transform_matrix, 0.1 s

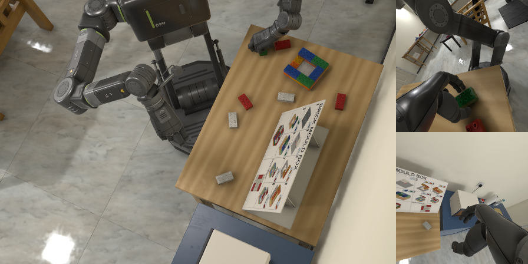R 510 -80 448, 0 0 -100, 97 26 0, 54, tips 15 12 124, 23 81 125, 6 81 125, -10 40 66, -22 39 59. L 94 323 21, 0 0 -100, 20 98 0, 44, tips 14 -17 124, 24 -76 125, 6 -76 126, -10 -40 66, -22 -39 59. Base. Camera 1061 42 1801, -36 -4 -93, 27 95 -15
right matrix: -0.258 0.966 0.001 0.510 0.966 0.258 -0.004 -0.080 -0.004 0.000 -1.000 0.448; gripper: 0.054; thumb: 0.015 0.012 0.124; index: 0.023 0.081 0.125; middle: 0.006 0.081 0.125; ring: -0.010 0.040 0.066; little: -0.022 0.039 0.059
left matrix: -0.980 0.198 -0.004 0.094 0.198 0.980 -0.001 0.323 0.004 -0.002 -1.000 0.021; gripper: 0.044; thumb: 0.014 -0.017 0.124; index: 0.024 -0.076 0.125; middle: 0.006 -0.076 0.126; ring: -0.010 -0.040 0.066; little: -0.022 -0.039 0.059
base: 0.000 0.000 0.000

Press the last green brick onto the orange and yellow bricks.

right matrix: -0.258 0.966 0.001 0.509 0.966 0.258 -0.005 -0.081 -0.005 -0.001 -1.000 0.447; index: 0.024 0.082 0.125; little: -0.022 0.040 0.059
left matrix: -0.980 0.199 -0.004 0.094 0.199 0.980 -0.002 0.323 0.004 -0.002 -1.000 0.021; thumb: 0.015 -0.017 0.124; ring: -0.010 -0.040 0.065; little: -0.021 -0.039 0.059
